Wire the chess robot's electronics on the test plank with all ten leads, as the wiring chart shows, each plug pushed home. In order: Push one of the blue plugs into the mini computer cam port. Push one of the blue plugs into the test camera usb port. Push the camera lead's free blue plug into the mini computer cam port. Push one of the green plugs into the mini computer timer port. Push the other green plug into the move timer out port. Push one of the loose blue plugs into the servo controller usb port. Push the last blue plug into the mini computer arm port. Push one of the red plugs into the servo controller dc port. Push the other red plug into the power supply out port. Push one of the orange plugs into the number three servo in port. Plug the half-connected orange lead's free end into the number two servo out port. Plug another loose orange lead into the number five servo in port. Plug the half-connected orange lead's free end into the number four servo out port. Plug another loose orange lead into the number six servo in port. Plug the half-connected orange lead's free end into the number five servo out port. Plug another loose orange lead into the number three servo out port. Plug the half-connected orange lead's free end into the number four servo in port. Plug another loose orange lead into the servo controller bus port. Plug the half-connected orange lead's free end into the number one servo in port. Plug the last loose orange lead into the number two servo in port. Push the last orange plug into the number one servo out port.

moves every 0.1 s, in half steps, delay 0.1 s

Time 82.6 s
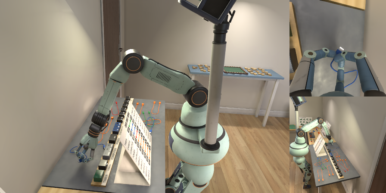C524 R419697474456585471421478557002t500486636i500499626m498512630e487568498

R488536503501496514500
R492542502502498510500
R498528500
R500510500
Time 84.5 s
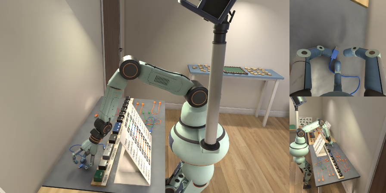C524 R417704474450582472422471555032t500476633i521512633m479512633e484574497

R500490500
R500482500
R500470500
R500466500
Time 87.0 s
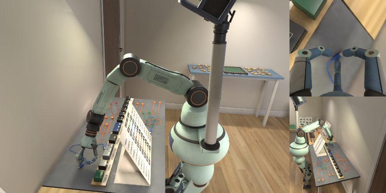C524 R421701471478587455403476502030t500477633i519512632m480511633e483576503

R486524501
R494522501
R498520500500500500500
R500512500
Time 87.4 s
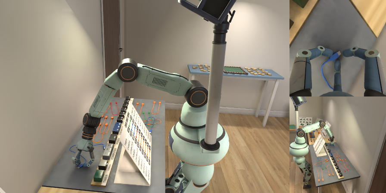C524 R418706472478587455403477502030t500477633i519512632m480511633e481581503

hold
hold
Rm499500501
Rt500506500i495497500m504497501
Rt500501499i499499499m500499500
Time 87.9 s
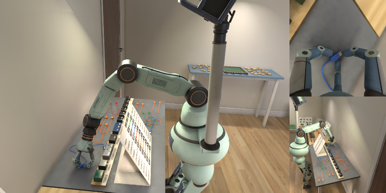C524 R418707472478587455403476502027t500478633i519511632m482511632e481581503

R500504498t500503498i496497497m504497498
Rt500505497i493495496m506496496
R500504500i492495496m507495496
Ri494497498
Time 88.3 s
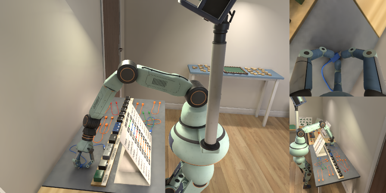C524 R418707472478587455403476502016t500483631i512507629m486509630e481582503

Rt500504499i498499500m503496499
Rt500504498i499500500m504495498
hold
Rt500506498i498499499m506494497
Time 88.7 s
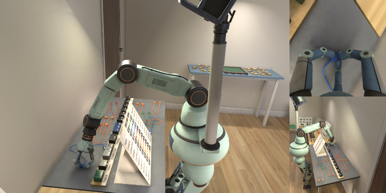C524 R418707472478587455403477502014t500483631i510506628m487510631e481582503

hold
hold
hold
Rm504491495
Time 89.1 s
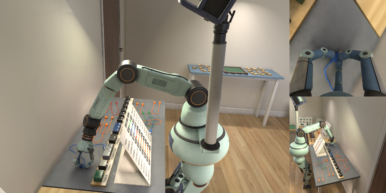C524 R418707472478587455403477502012t500484632i508505628m488511631e481582503

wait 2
R500498500
R500492500
R500486500t500504497i501500501m503492496
R500482500t500503498i503501502m500494498
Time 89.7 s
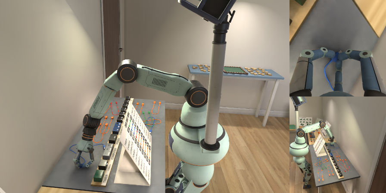C524 R418706472478587455403477502012t500484632i508505628m488510631e481580503

R498480500t500502499i504502503m499494499
R498480499
hold
R502496500m502496498
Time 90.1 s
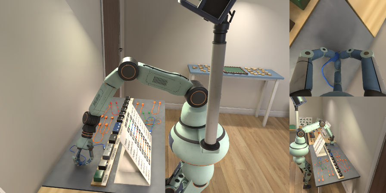C524 R418702472478587455403476502016t500483633i512507631m485508632e482578503

hold
hold
R502480500501502494500
R508462500501506485500
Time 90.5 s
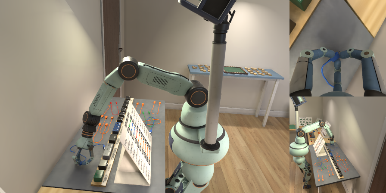C524 R418700472480587455402478502016t500483633i512507631m485508632e483576503

R520460499502514473500m504497497
R534472496503522462500
R536478495507524453500i499500499
R534480498512526448500t500503498i499499499m504496497
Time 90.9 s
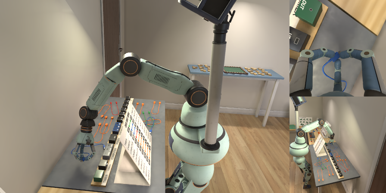C524 R425693471497591459401504516016t500483632i512507631m485509632e484572501

R533482498516526447500t500504498i498499499m505495497
R531484499520526448500t500504497i498499499m505495496
R528486497523526449500t500505497i497499498
R528486497527526450500m505494495
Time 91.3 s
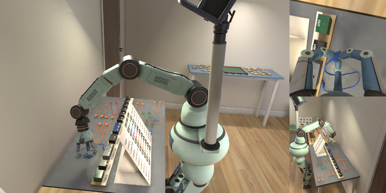C524 R433690471526592470415536538013t500484632i510506629m487510632e483577498

R530486497529524450500t500506497i498498499m506493495
R530486497531524451500
R532486496534524455500
R536486495537524458500
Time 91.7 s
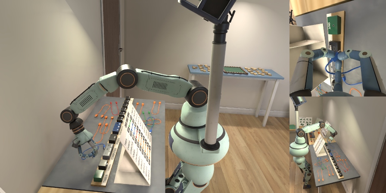C524 R440686471553583483440551562011t500484632i508504628m487510632e480588493

R542496496540522462500
R544510496541520463500t500506497i499500500m506493496
R528530497525514477500
R512544499i500501501m505494497
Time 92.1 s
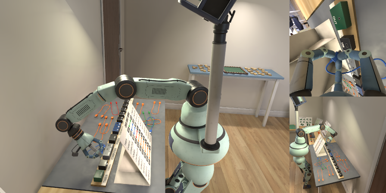C524 R449688471570571495462543582010t500484632i507504628m488511632e478600489

R504534501501500498500t500504498i502501502m502495498
Rt500503499
Ri502501502
hold
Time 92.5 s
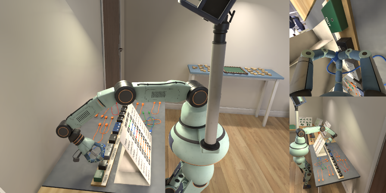C524 R449692471571571495463543582012t500484633i509505630m489511632e478604489

Rm502495498
R500500500502502500500
R500504500512510499500
R500506502522518499500
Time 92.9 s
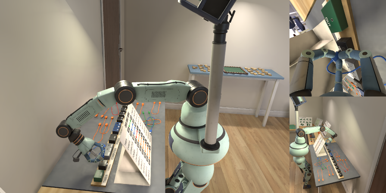C524 R449692471571570496465540585012t500484633i509505631m489511632e478605489

R502506501529520499500
R502506501529520499500
R500506502518512500500
R500506500t500504498
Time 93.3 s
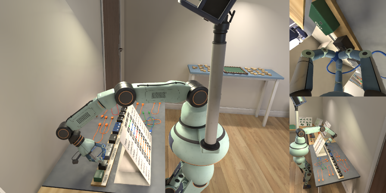C524 R449694472571570499477524594012t500484633i509505631m489511632e478606488

hold
hold
hold
R498502500
hold
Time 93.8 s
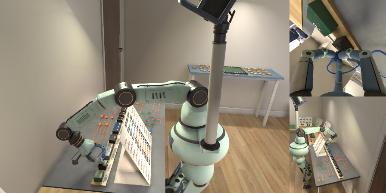C524 R449694471571570499477524594012t500484633i509505631m488511633e478607488

R500504500
R500504500
hold
hold
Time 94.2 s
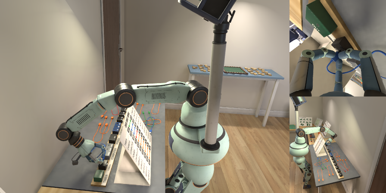C524 R449695471571570499477524594012t500484633i509505631m488511633e478608488

hold
hold
R498500499
R496500499500498500500
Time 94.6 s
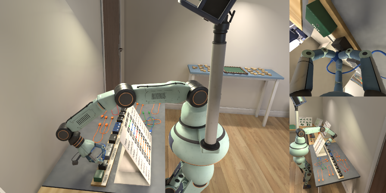C524 R449695471571570499477524594012t500485633i509505631m488511633e478608487

R496502499
R494502501
R494500501
R496502501
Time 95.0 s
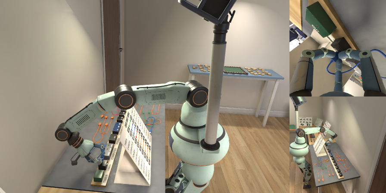C524 R448695471571570500476524594012t500485633i509505631m488511633e478610487

hold
hold
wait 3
Rt500505497i499499499m504494497
R498502500t500506497i497499498m505493496
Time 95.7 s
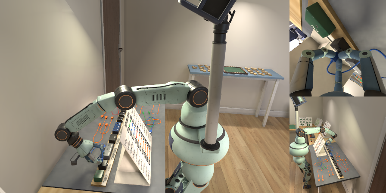C524 R448695472571570500476524594012t500485633i509505631m488511633e478610487

hold
R498504500t500507496i497499498m506492495
R500504500i499499499
R500504500i498499499m507492495
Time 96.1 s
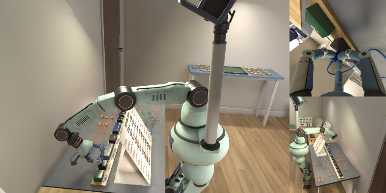C524 R447695472571570500476524594010t500485633i507504629m488511633e478612487

R500504500t500508495i497498498m509491493
Rt500510494i496498497m510490492
R500504500i496497497m510489491
Rt500512493i496497498m511488491
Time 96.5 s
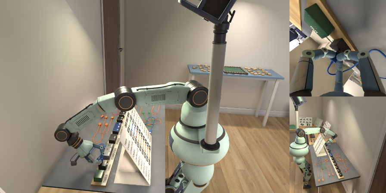C524 R448696472571570500477524594007t500485633i503502627m490512632e478612487

Ri497498498m512487490
hold
R500504500t500514491i496498498m514485488
Rt500515490i495498497m515484486
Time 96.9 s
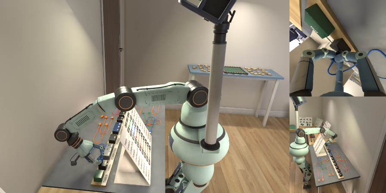C524 R447696471571570500477524594004t500486633i500500625m491513632e478612487

R500506498t500516490i496498497
Ri497498498m514483486
R498506499t500516489i497498499m513482486
R498504499t500513491i498499502m511487489
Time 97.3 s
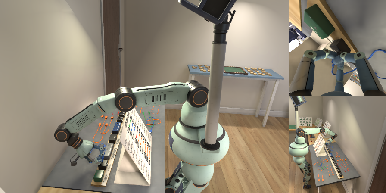C524 R447696471571570500477524594000t500491631i496498619m497508630e478613487

Ri500500506m511489489
Rt500511493m512490489
Rt500512492i499500505m512489488
Rm512489487
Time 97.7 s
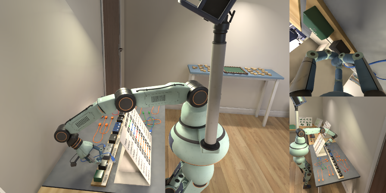C524 R447697471571570500476524594000t500494632i493496618m498505631e478614487

R496492501i500501505m512490487
R480468503499498502500t500501496i509506509m502495493
R464452511495494512500t500487501i522513513m488504500
R457458527487484530500t500480501i526515513m479509501
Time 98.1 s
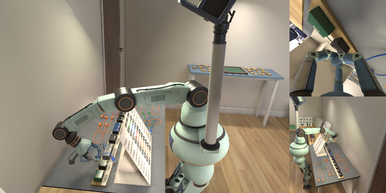C524 R443691472568573500474525593000t500491632i495497619m496506631e478611488

R454470540482476544500t500481501
R458482541483470549500i517510506m488505501
R460490540486468555500
R464492539489468556500
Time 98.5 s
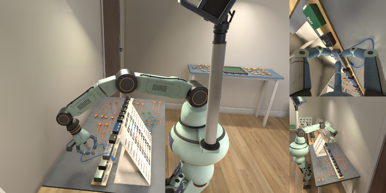C524 R433687481538592501447521582036t500473633i521512632m477514632e481583493

R465494541491466556500
R459494545495464557500t500501500i501501500
R457496545499466554500
R462506540500472541500
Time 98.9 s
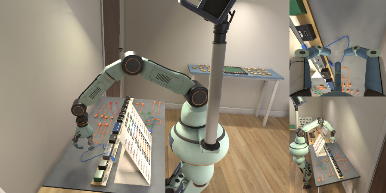C524 R423687491498600502423498564038t500473633i523513633m477514632e488566498

R472514529500482525500
R485512514501492512500
hold
hold
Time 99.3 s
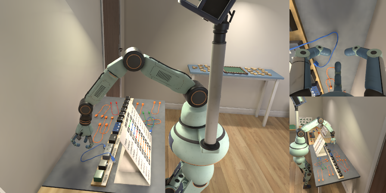C524 R419688495486599501419488557038t500473633i524514633m477514632e488565500

hold
R494526499
R490554500
R488568501
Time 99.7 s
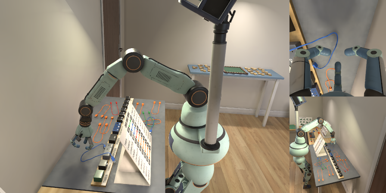C524 R418694494486599501419488558038t500473633i524514633m477514632e486569499

R490566500
R496550499
R500534500
R500518500
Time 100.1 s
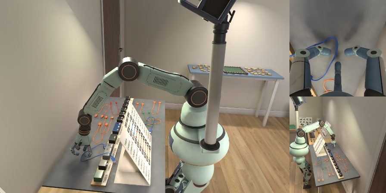C524 R417705494486599501419488558038t500473633i524514633m477514632e482578499

R500508500
hold
hold
Rt500505500i495497500m504497501
R500502500
